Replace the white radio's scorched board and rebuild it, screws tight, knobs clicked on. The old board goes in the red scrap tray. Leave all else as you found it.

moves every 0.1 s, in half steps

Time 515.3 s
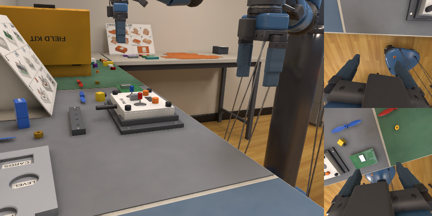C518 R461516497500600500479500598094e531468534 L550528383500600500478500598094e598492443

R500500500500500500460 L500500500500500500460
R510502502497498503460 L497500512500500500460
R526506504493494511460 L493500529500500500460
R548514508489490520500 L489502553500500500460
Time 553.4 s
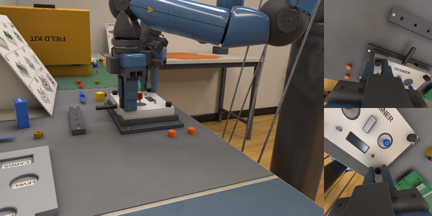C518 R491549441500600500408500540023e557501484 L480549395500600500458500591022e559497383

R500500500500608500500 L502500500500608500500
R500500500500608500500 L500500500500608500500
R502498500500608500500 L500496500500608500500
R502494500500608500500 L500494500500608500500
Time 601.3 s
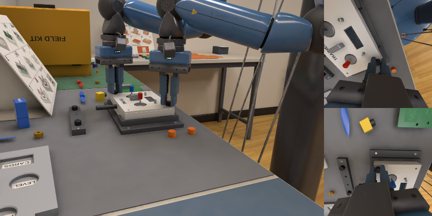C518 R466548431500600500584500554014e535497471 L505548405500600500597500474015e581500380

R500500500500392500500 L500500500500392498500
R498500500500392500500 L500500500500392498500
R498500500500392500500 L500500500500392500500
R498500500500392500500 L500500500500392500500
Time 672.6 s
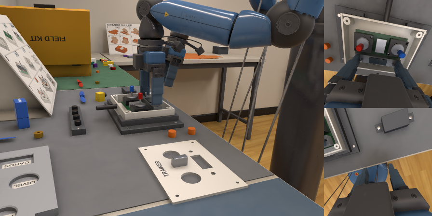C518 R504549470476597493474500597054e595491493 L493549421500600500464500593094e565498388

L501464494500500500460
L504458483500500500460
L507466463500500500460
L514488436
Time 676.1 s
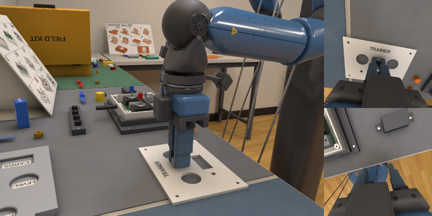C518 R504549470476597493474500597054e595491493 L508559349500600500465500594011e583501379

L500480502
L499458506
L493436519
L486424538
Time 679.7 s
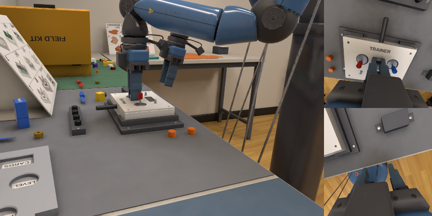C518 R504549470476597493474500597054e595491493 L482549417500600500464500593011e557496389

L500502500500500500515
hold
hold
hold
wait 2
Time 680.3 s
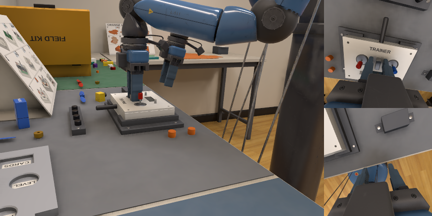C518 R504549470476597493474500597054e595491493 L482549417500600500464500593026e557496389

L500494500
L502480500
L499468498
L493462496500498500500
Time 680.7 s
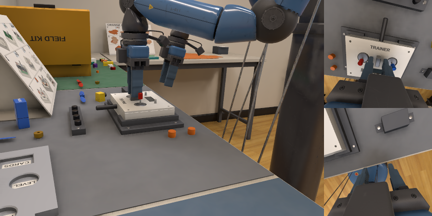C518 R504549470476597493474500597054e595491493 L482545417500600500464500593026e557496389

L484464492500488500500
L468482482500464500500
L449502473500440500500
L435520465500426500500
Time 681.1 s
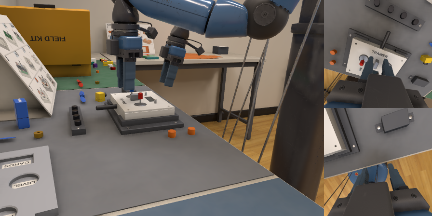C518 R504549470476597493474500597054e595491493 L475541413500600500440500580026e551494390

L425528461500418500500
L422530458500416500500
L424528458500416500500
L429526462500422502500
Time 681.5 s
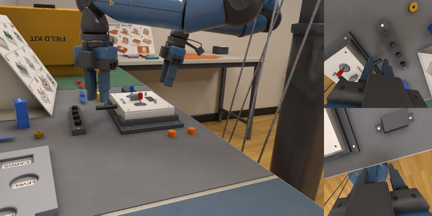C518 R504549470476597493474500597054e595491493 L458548404501600500404501529026e536486389

L440522468500434502500
L456514477500454502500
L472508487500472502500
L489504495500486502500
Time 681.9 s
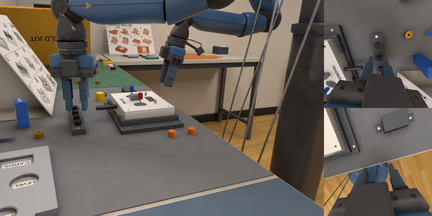C518 R504549470476597493474500597054e595491493 L448551399500600500400500493026e526479388

L498500500
hold
hold
L500510500
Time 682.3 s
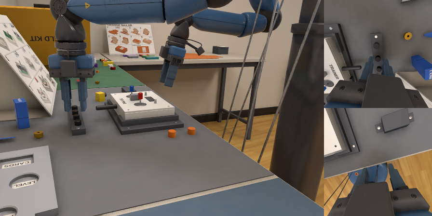C518 R504549470476597493474500597054e595491493 L448552399500600500401500489026e526479388

L500520500
L500524500
L500520500
L500512500
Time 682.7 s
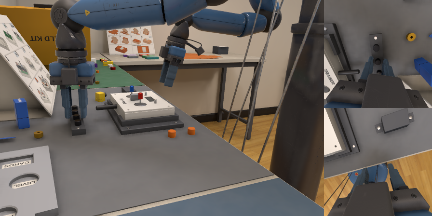C518 R504549470476597493474500597054e595491493 L448556398500600500401500490026e525478388

hold
hold
L500498500500500500474
hold
L500500500
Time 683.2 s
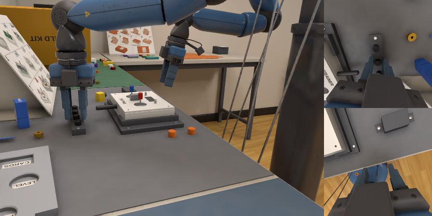C518 R504549470476597493474500597054e595491493 L447557398500600500401500490026e524478388

hold
hold
hold
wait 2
L500486500
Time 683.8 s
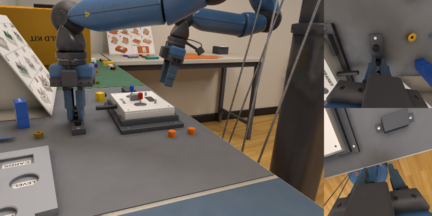C518 R504549470476597493474500597054e595491493 L447557398500600500401500490014e524478388

L502470500
L504456501
L512444501500498498500
L532438504500488498500
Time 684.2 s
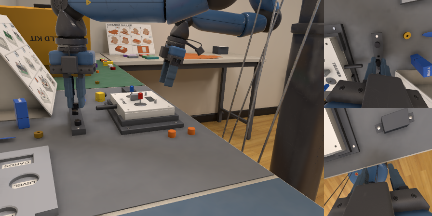C518 R504549470476597493474500597054e595491493 L449548399500600500401500489014e528481387

R500496500 L552442507500478500500
R497482497 L574462508500466500500
R492470490502498500471 L591482508500456498500
R476472473506480500500 L597494510500454498500
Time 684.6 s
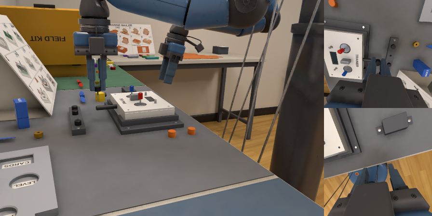C518 R503546469476597494473500596054e594492494 L464538400499600500406499465014e542490387

R456482454511460497500 L596500512500454498500
R439494439514448495500 L596504512500454498500
R431500431514442495500 L597504510500456498500
R430502427514440495500 L597502510500456500500
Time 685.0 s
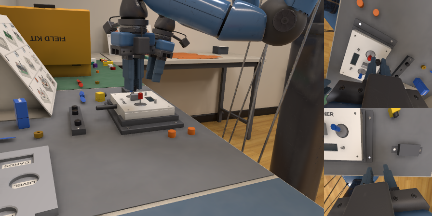C518 R491544456481598495440492580025e574498491 L485538403500600500424500435014e561498385

R430502427512440495500 L594502511500458500500
R430500427510440494500 L581510508500462498500
R432500427510440494500 L563520505500470498500
R430502427510440494500 L536528505500482498500
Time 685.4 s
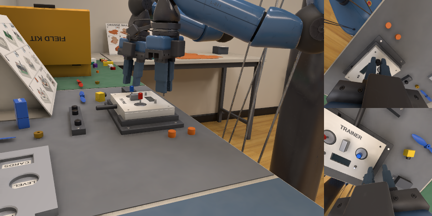C518 R475544440488599497410490543025e551500480 L503540405500600500445500416014e577500381

R428502426508440494500 L514530503
R429502429506440493500 L502520500500500500500
R429502429506440493500 L500506500
R429502429506440493500
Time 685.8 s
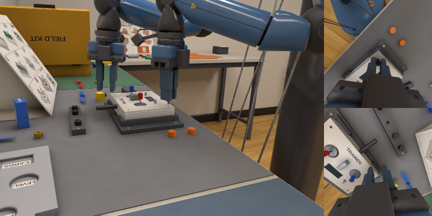C518 R459545423494600499400494497025e530495467 L505545405500600500447500415014e580500381

R433502430503440495500
R441508438503446495500
R451518449501456494500
R470528470500474498500
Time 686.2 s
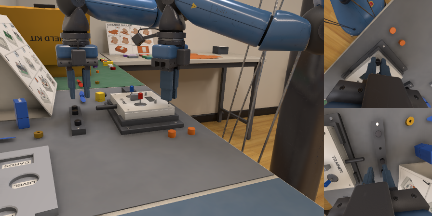C518 R445547409500600500409500458025e512483454 L505545405500600500447500415014e580500381

R488532489
R498520500
hold
hold
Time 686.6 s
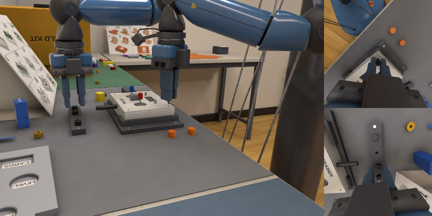C518 R444552408500600501411500454025e510481452 L505545405500600500447500415014e580500381

R500502500
hold
hold
R500508500
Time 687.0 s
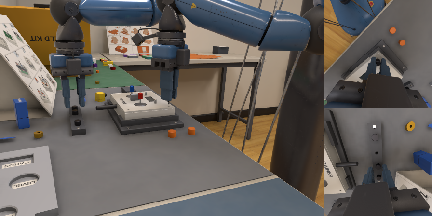C518 R444552408500600500411500454025e510481452 L505545405500600500447500415014e580500381

R500518500
R500524500
R499522498
R499512498
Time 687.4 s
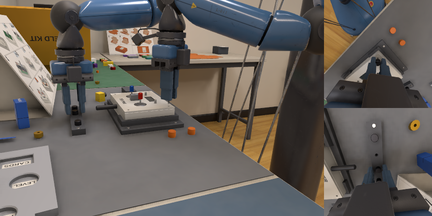C518 R444557408500600500411500454025e508480451 L505545405500600500447500415014e580500381

R500502500
hold
R502500500500498500475
hold
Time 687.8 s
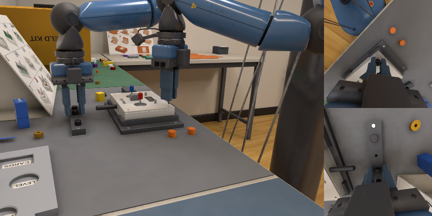C518 R444557408500600500411500454025e508480451 L505545405500600500447500415014e580500381

hold
hold
hold
hold
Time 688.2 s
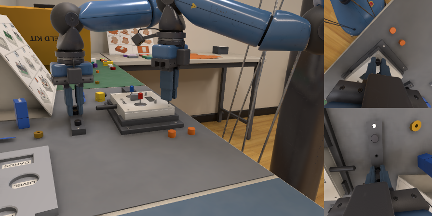C518 R444557408500600500411500454015e508480451 L505545405500600500447500415014e580500381

hold
hold
R500484500
R500470502
R504460507500492500500
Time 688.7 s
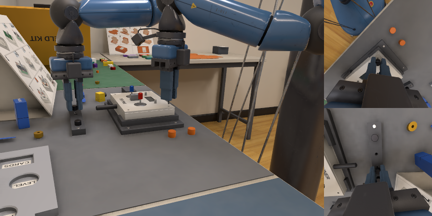C518 R444553408500600500412500453015e509481451 L505545405500600500447500415014e580500381

R516458517500480500500
R533468533500448500500
R546480549500416498500
R553490559500402498500
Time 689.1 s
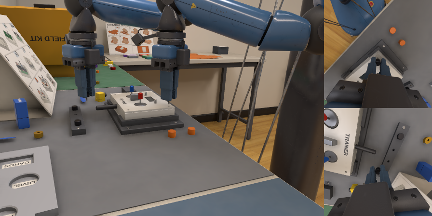C518 R451546416500600500443500418015e517488458 L505545405500600500447500415014e580500381

R556494564500398498500
R559494562500400498500
R554494557500408500500
R541496543500428500500
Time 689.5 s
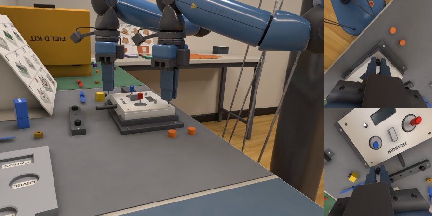C518 R462545428500600500505500400015e531496468 L505545405500600500447500415014e580500381

R528496528500452498500
R513498514500476498500
R503500505500492500500
hold
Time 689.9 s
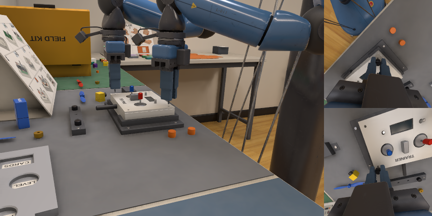C518 R466545432500600500528500404015e535497471 L505545405500600500447500415014e580500381

hold
R500500500
R500504500 L500504500
R500508500 L500510500
R500508500 L500510500
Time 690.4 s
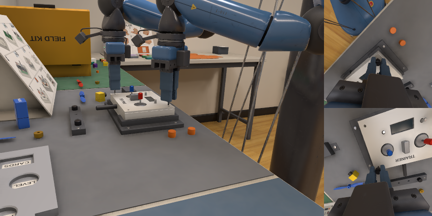C518 R466545432500600500528500404015e535497471 L505545405500600500447500415014e580500381

R500508500 L500510500
R500508500 L500512500
R500508500 L502512500
R500508500 L500512498
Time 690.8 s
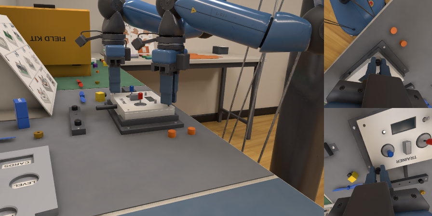C518 R466548432500600500528500404015e535497471 L505548405500600500447500415014e580500380

R500510500
R500510500
L500504500
hold
hold
